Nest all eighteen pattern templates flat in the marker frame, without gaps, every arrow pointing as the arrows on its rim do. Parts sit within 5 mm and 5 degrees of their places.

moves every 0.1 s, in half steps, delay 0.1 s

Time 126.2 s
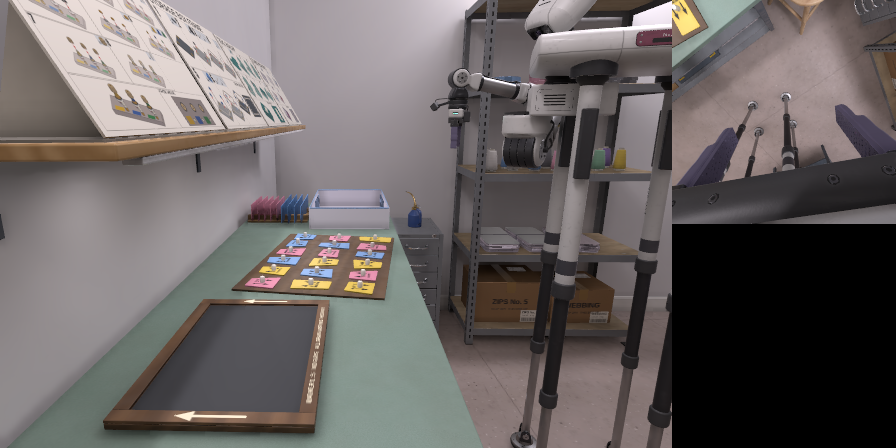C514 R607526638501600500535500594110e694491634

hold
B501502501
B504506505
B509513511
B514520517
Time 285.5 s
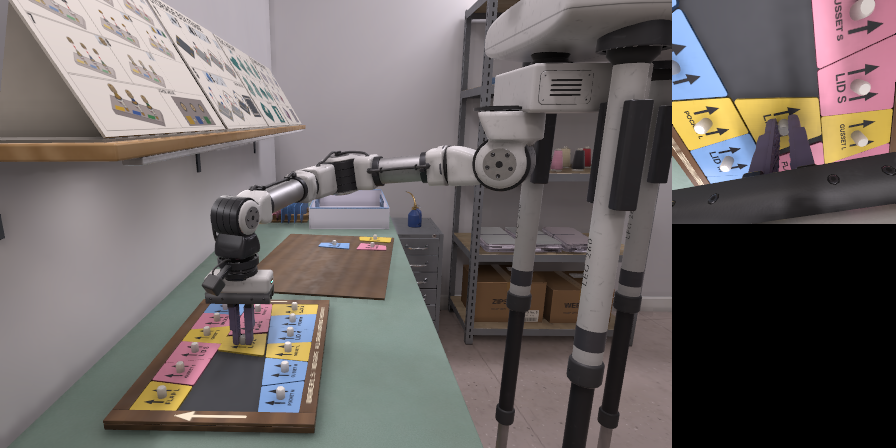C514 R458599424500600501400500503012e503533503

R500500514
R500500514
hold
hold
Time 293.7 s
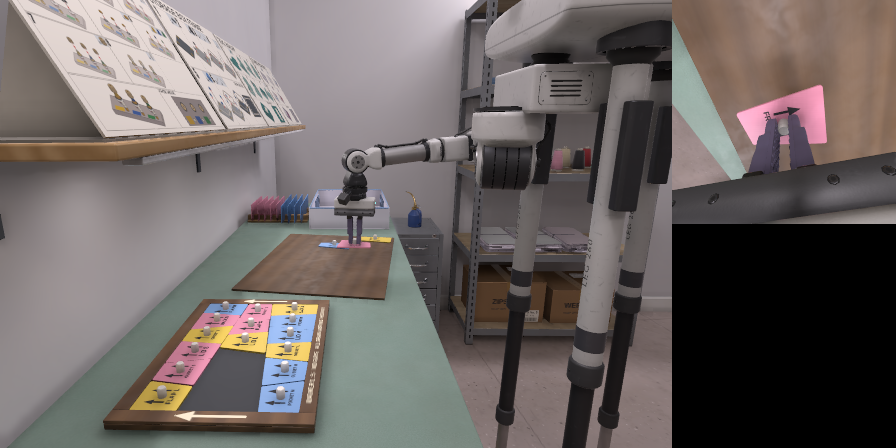C514 R512587540500600500402500517012e603519553

R445502371498496500500e410506511
R447502373498496500500e399506504
R447504373500496502500e390506497
R447506371500496502500e382512490
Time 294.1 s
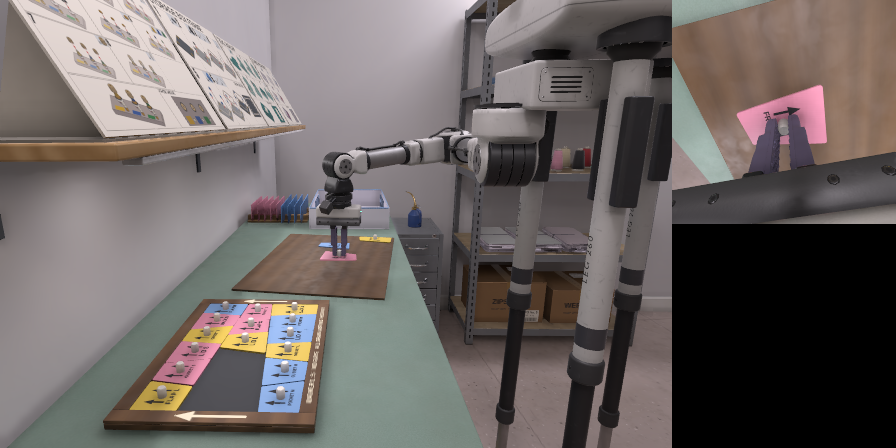C514 R499588510500600501401500514012e578521555

R447502371498496500500e377508481
R447504373498496500500e373506471
R447506373500496500500
R447506371500496502500
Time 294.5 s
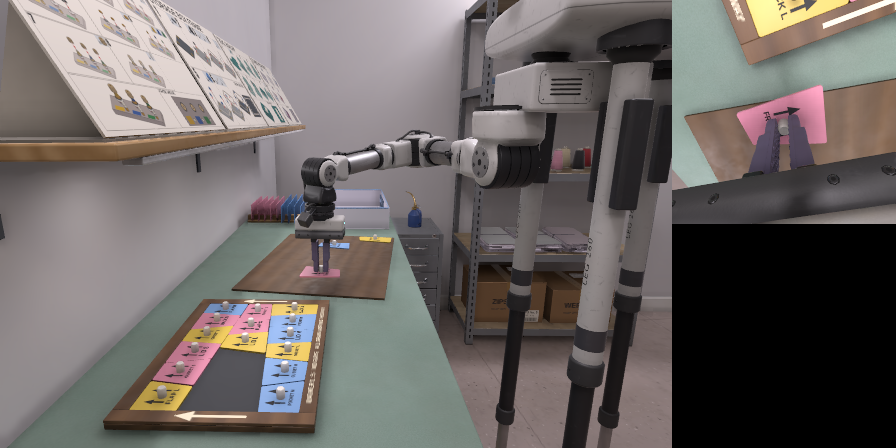C514 R488589483501600501401500511012e550522548

R447504371500496502500
R447504371498496502500e382506425
R447504373498496500500
R449506373500496500500
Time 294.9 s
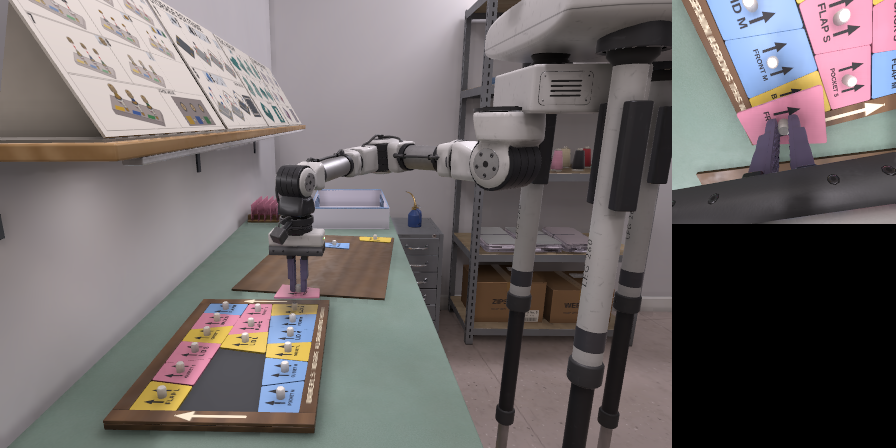C514 R477590456500600500400500508012e525525533

R449506373500496502500
R448508375500496502500e416506395
R450508381e428506395
R453508390498496502500e440508396
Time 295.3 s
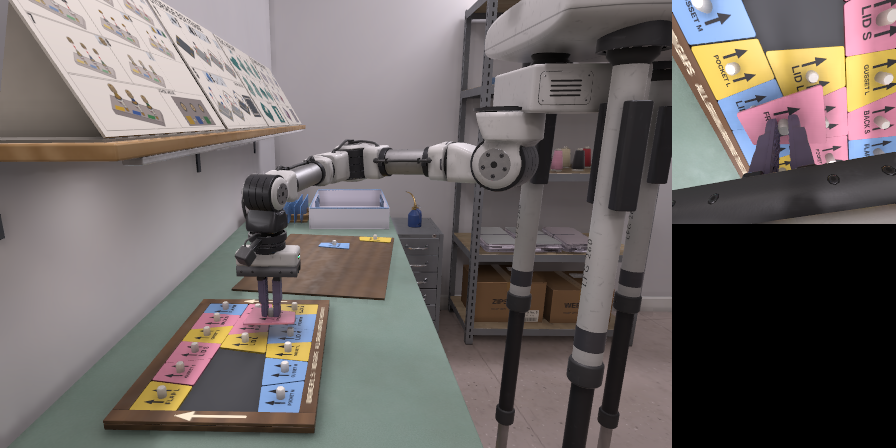C514 R467591430500600501400500506012e507527510

R457510402e453508406
R463508419e464504417
R475506443
R484502466500498500500
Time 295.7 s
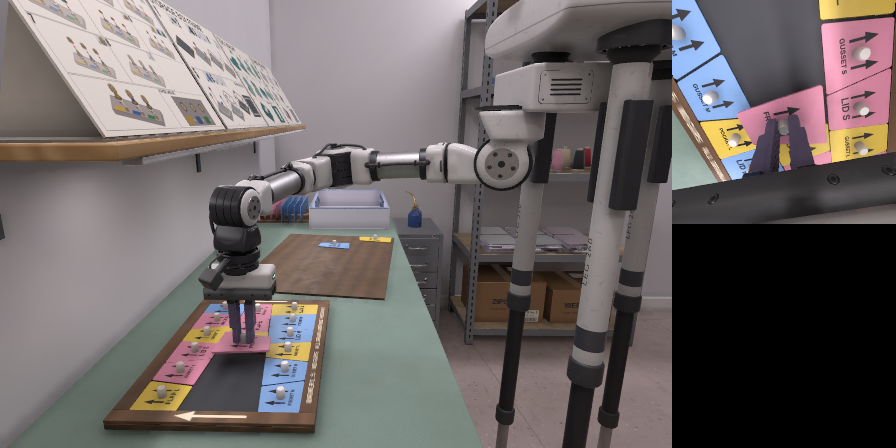C514 R460593412500600500400500505012e499528493

R490500485
R495500493
R498502498
hold
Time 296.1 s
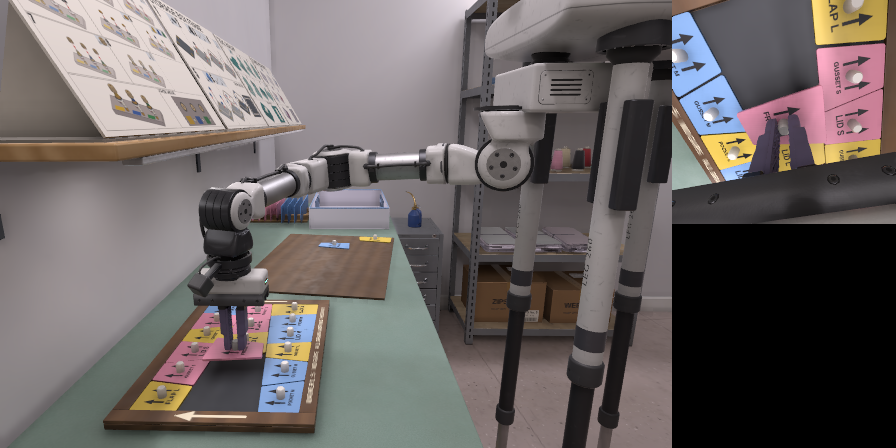C514 R458593409500600500400500504012e498528491

R500500500
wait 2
R500508500
R498516498
R498522498
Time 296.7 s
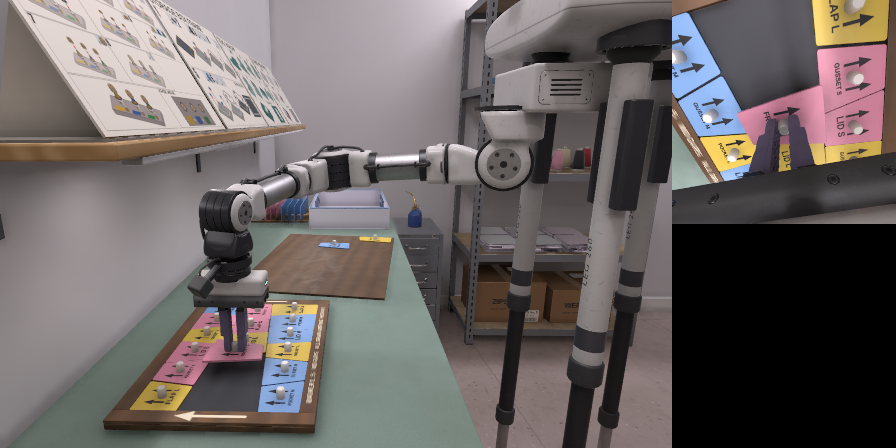C514 R458595409500600500400500504012e498529490

R500522500
R500518502
R500514502
R501508506
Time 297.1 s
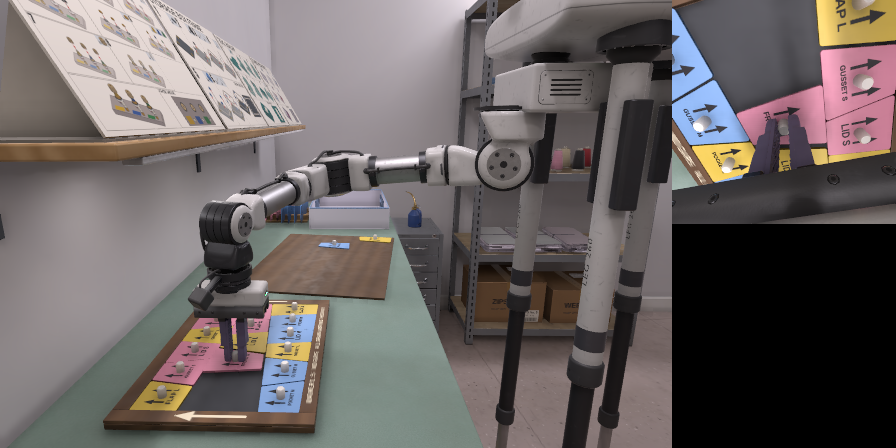C514 R458599409500600500400500504012e498531490

R501504510
R500500514
R501502512
R499502508
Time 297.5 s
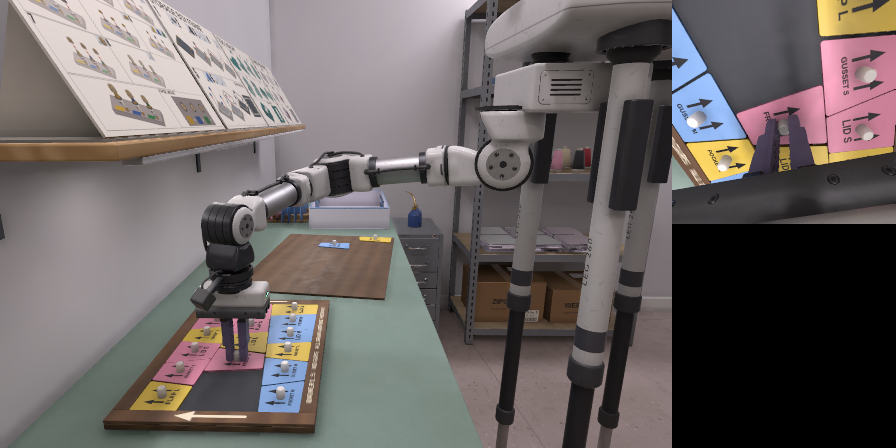C514 R458599412500600500400500504012e499532492

hold
R500500502500500502500
hold
hold
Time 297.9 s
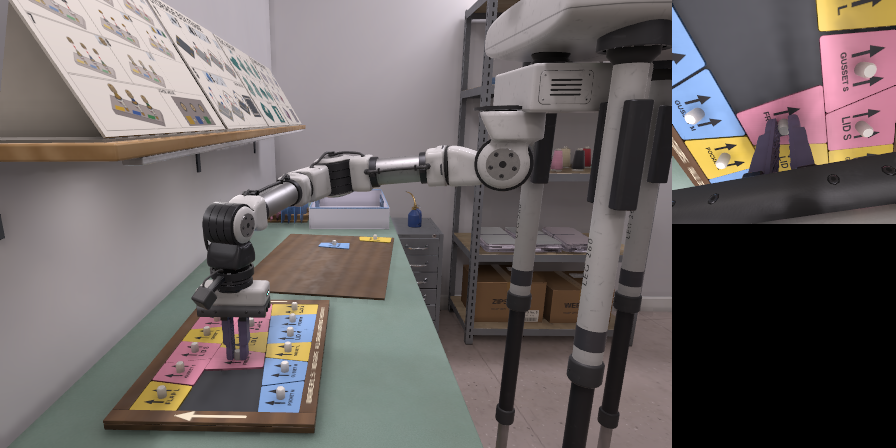C514 R458599412500600500400500504012e499532493

R500502500500500500514
hold
hold
hold
hold
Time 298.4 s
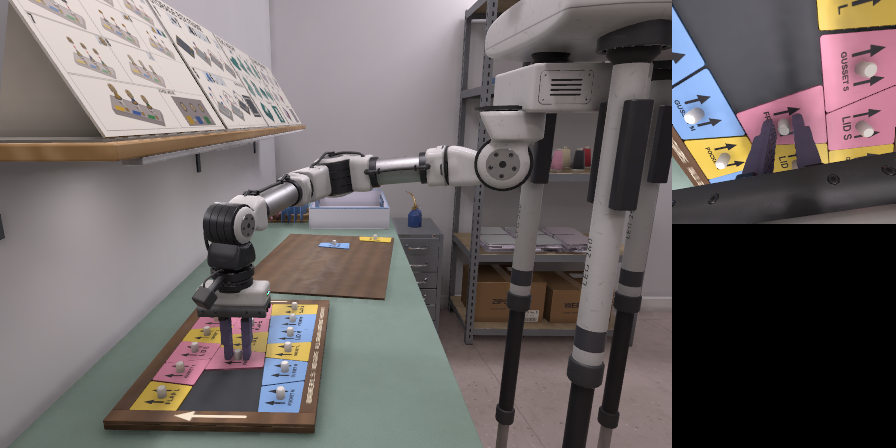C514 R458600412500600500400500504025e499532493

hold
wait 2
R500492500e500488502
R500482500
R500472502
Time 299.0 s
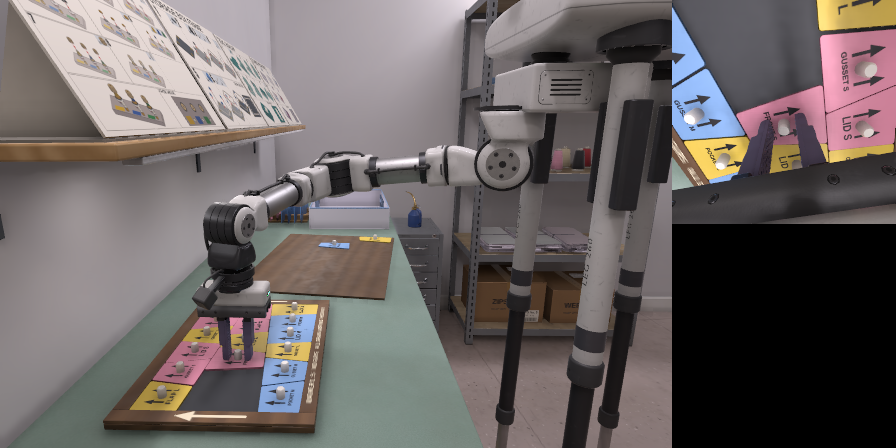C514 R458599412500600500400500504026e499531493

R503470510
R508472531
R513478556
R520486583e533488576
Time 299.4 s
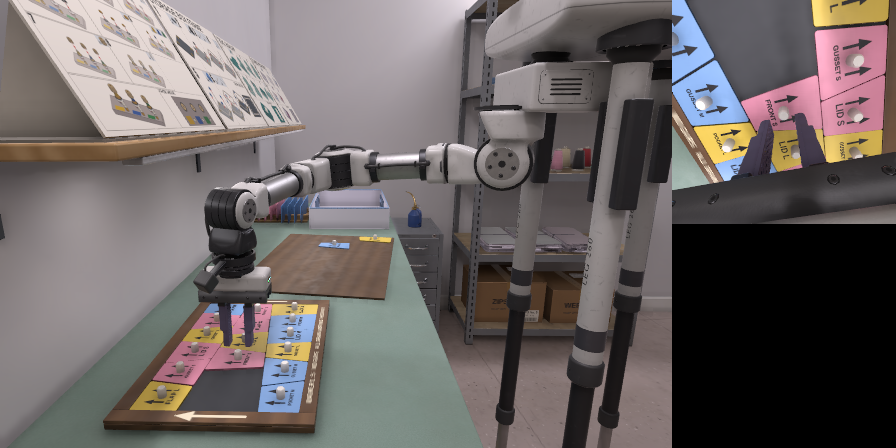C514 R460593416499600500400499504026e501528499

R524492604e544488588
R530496620500502498500e559490600
R533498629500504498500e570496601
R532504633e581500600
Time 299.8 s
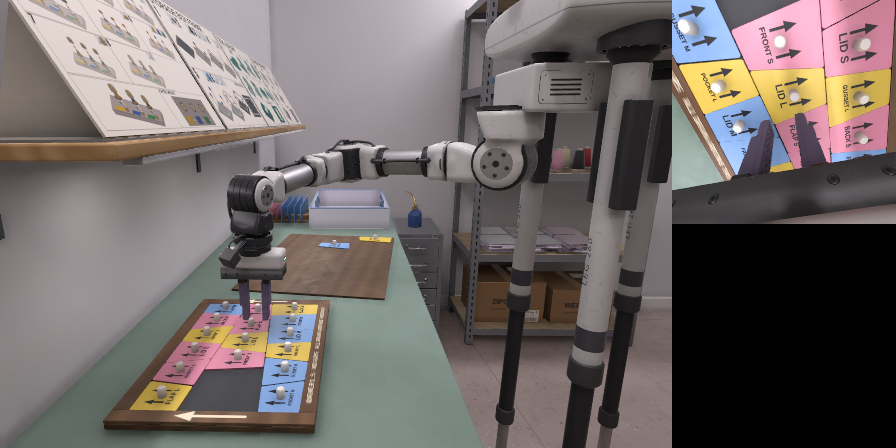C514 R465591439500600500400500505026e513526520

R532504635500504500500e588498593
R532504637e591496583
R532502637502504500500e599492578
R532504635e601494568
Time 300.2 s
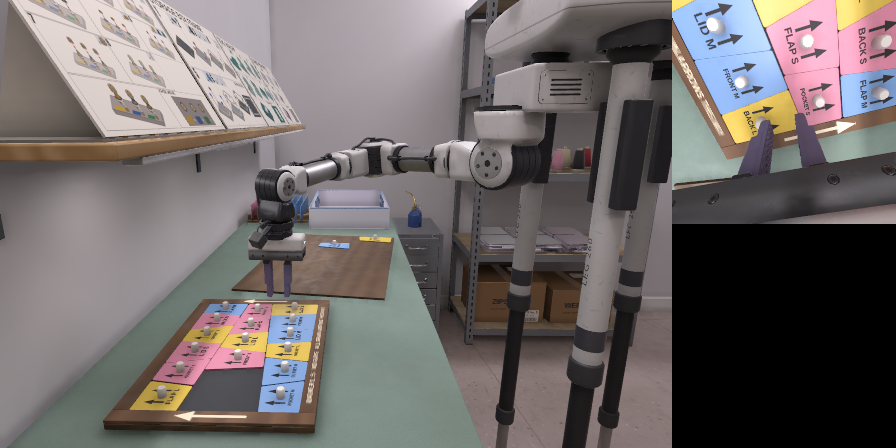C514 R471592467499600500400499507026e533526539

R532504635500504498500e600490558
R532506635500504498500
R530502637502504500500
R530502637502504500500e591498531
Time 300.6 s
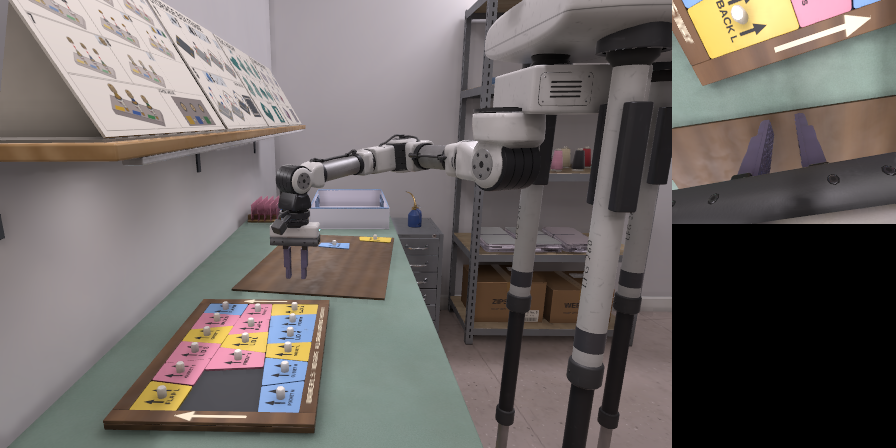C514 R478593496500600500400500510026e554525550

R532504637e588494525
R532504635500504498500e578494517
R532504635500504500500e571496513
R532502635502504500500e567492510
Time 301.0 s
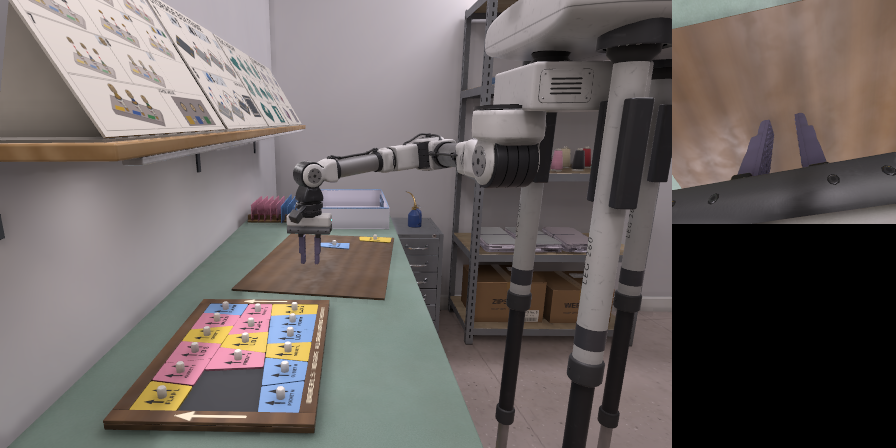C514 R484593524500600500401500513026e572524554

R532504635502504500500
R530500637500504500500
R532502635500504500500e534498502
R532504633e526496499
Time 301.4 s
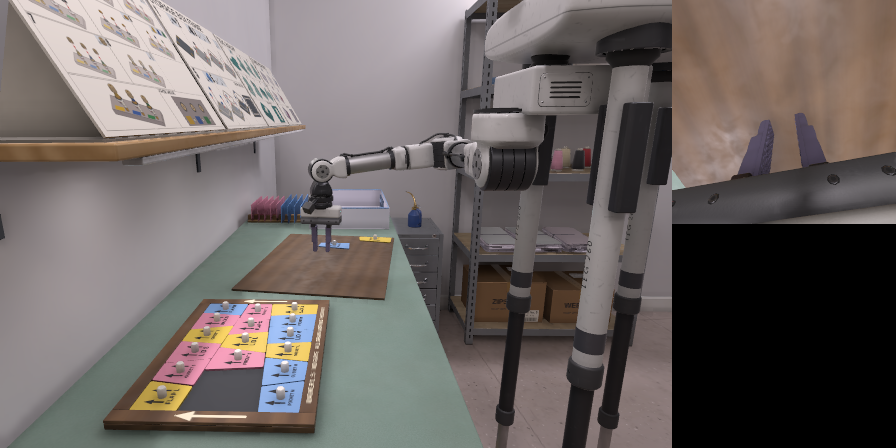C514 R490594553500600499401500515026e582524555

R531502629502502500500e516502500
R528504616e504504500
R524506600502502500500e500504500
R516500572502502500500
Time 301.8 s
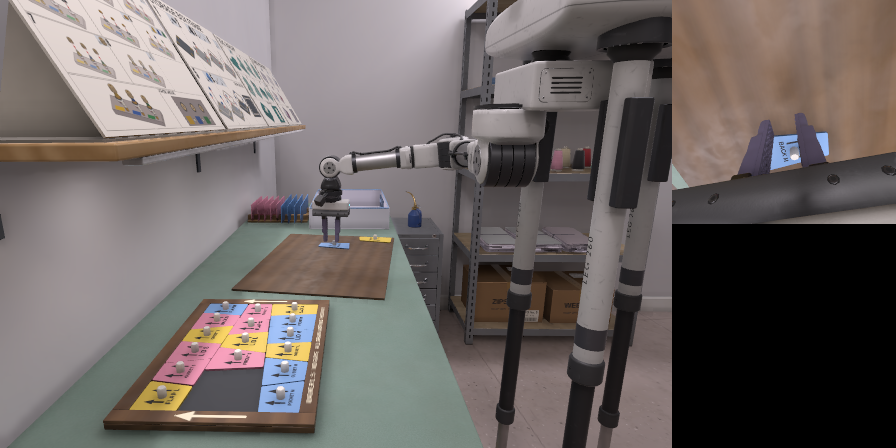C514 R496595576500600500401500516026e584525555

R510500548
R505502525
R503500512
R500500504
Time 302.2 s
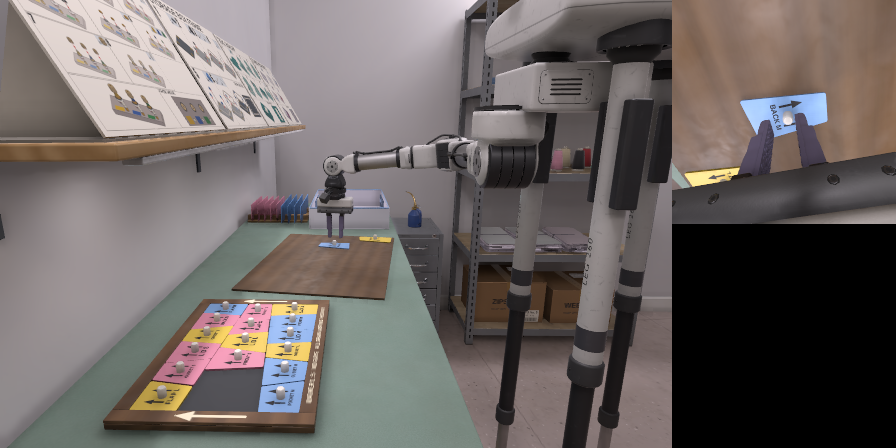C514 R499595588500600500402500517026e583525555

hold
hold
hold
R496508500
R494516499
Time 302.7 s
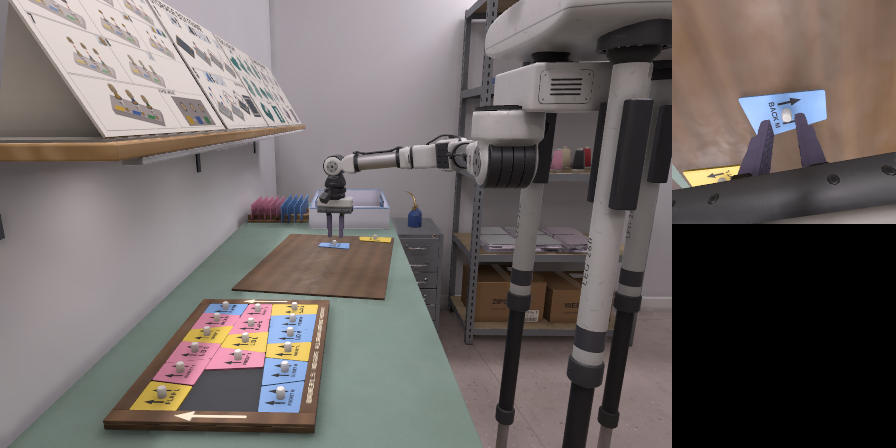C514 R498595588500600501402500517026e582525555

R494524499
R498526500
R500522500
R500514500
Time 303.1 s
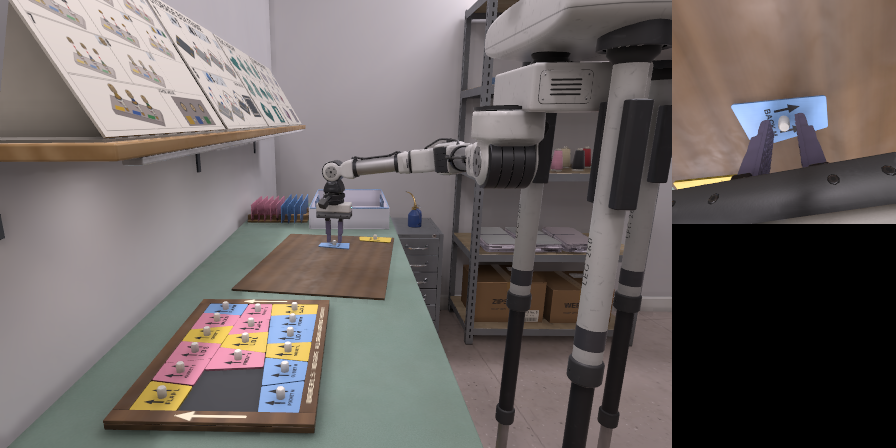C514 R498600588500600500402500517026e581528555

R500508500
hold
hold
R500500500500500500474
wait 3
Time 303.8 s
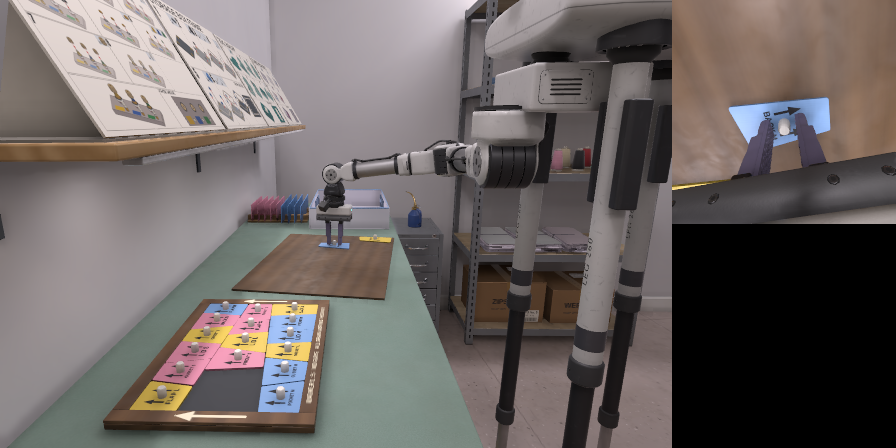C514 R498601588500600500402500517026e581529554

hold
hold
hold
hold
R500490500
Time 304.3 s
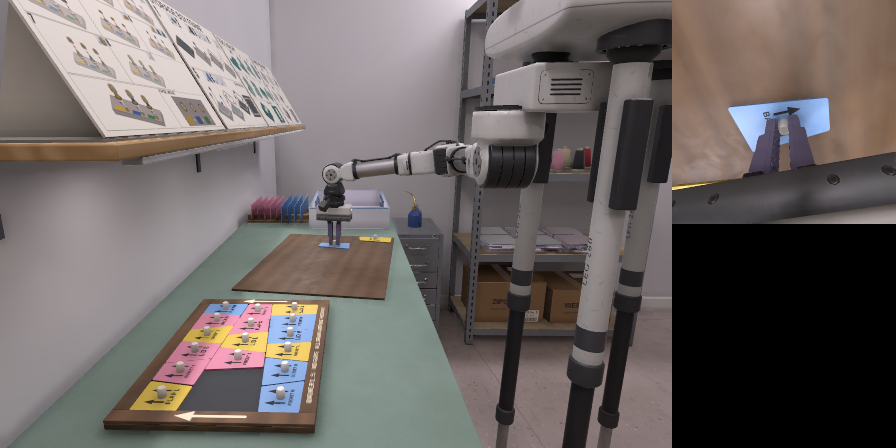C514 R498601588500600500402500517012e581529554

R500480498
R500468496
R499462492e502474502
R495462477
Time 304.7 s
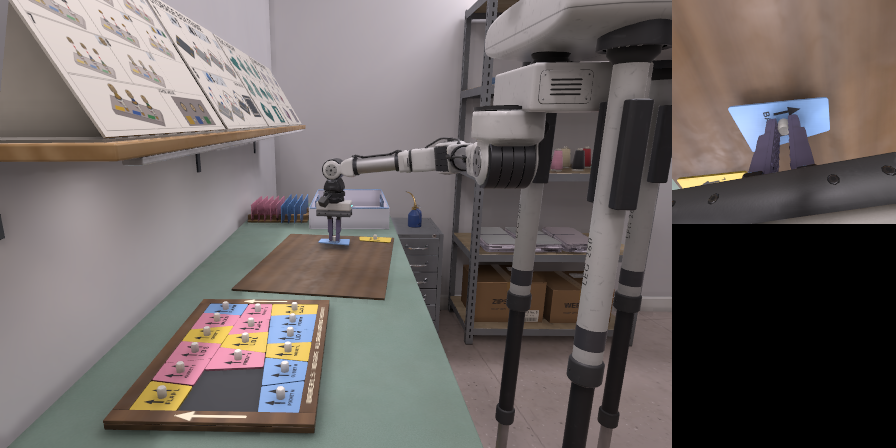C514 R498595587500600501402500517012e582526555

R491468459
R486472436
R482480417e504486500
R480486399e498486500
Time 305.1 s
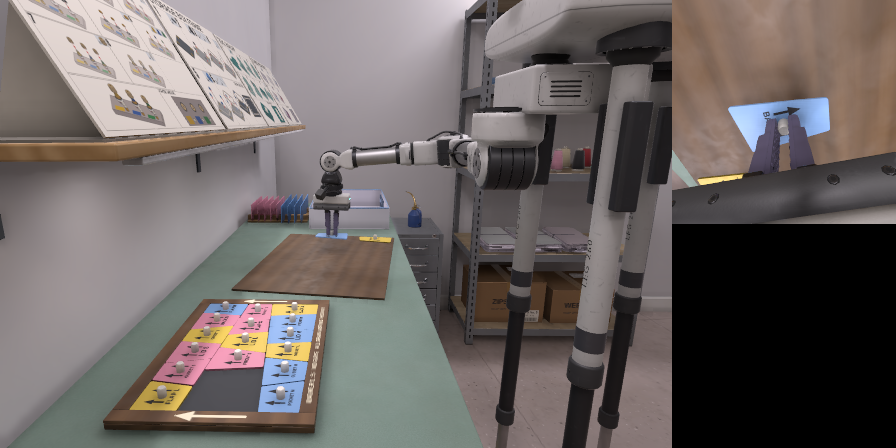C514 R495589575500600501402499517012e584522555

R477492387498498500500e492492501
R475498376498496500500
R471498370
R472500366500496500500
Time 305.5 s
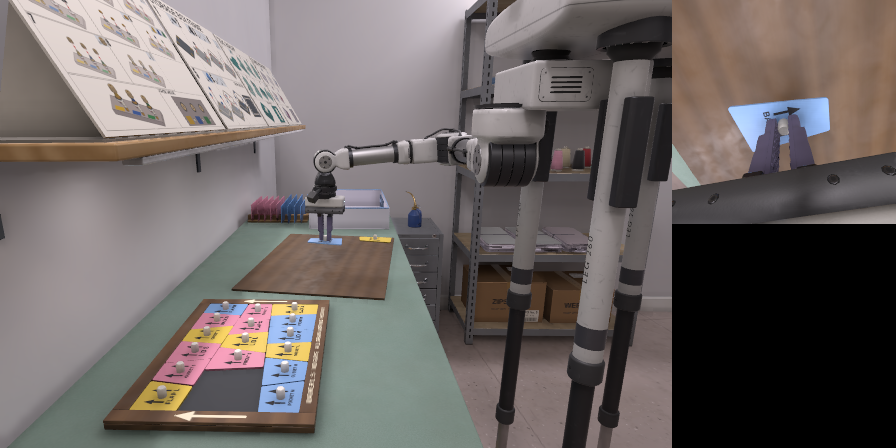C514 R491588553500600501401500516012e582521555

R470502363
R472504364498496500500
R472504366
R472504366498496500500e421480487
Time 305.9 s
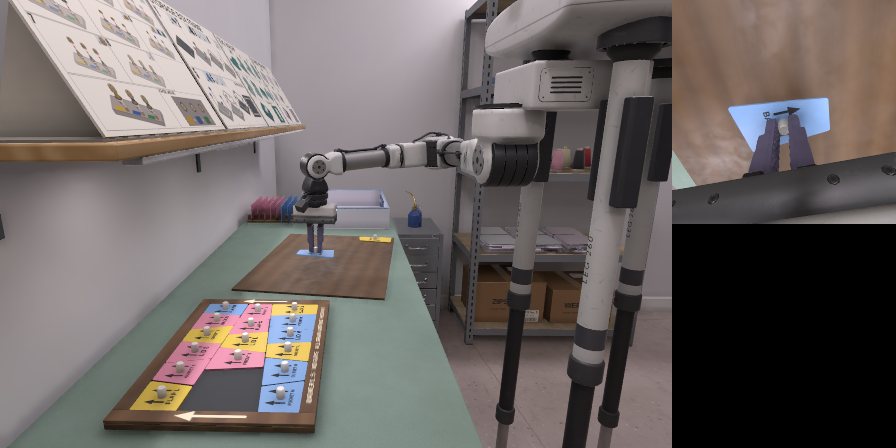C514 R484589521500600501401500513012e569524553

R472504364e414474480
R474502364500496500500
R474504364
R472504364500496500500e398506458
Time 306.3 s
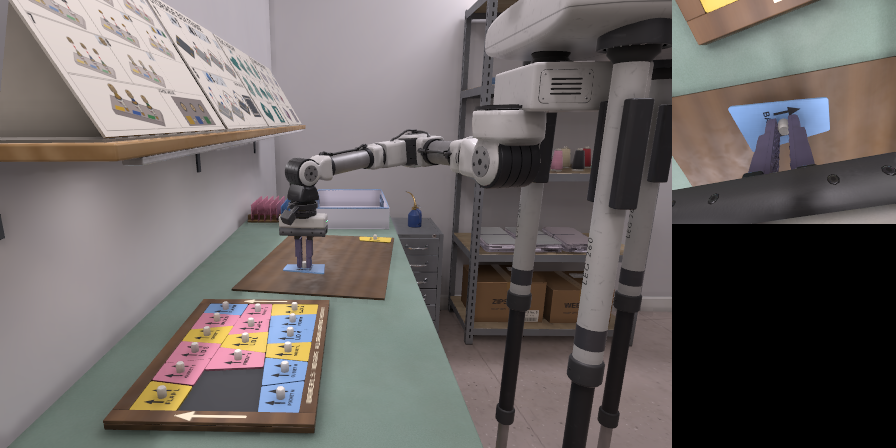C514 R479590492500600501401500511012e550522548

R472504364e399504450
R472502364500496500500e396504439
R472502366e400508430
R472504366498496500500e405514422
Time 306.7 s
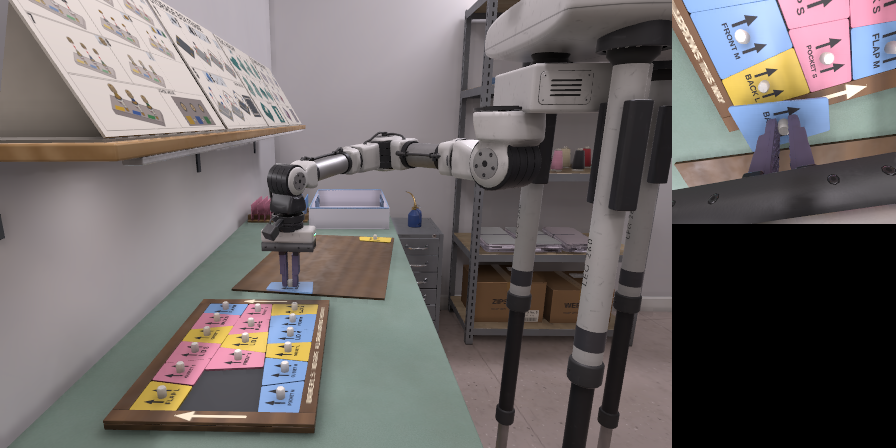C514 R473591464500600501400500509012e528523535

R472504364e409510415
R472506364500496502500e413510403
R470506365500496502500e420510396
R470504367e428508391
